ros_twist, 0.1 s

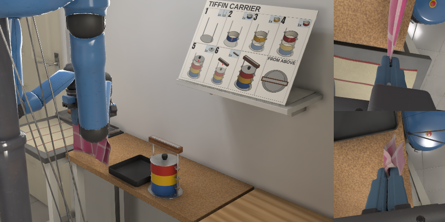R 344 44 148, 1 0 -100, -100 6 -1, 6. L 355 244 147, 0 0 -100, -100 6 0, 2. Base. Camera -792 -1335 876, 69 64 -34, 68 -74 0

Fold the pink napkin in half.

right_twist: {linear: {x: -0.069, y: 0.011, z: 0.013}, angular: {x: 0.05, y: 0.04, z: 0.00}}
right_gripper: {position: 0.000}
left_twist: {linear: {x: -0.069, y: 0.004, z: 0.018}, angular: {x: 0.00, y: 0.00, z: 0.00}}
left_gripper: {position: 0.005}
cmd_vel: {linear: {x: 0.000, y: 0.000}, angular: {z: 0.00}}
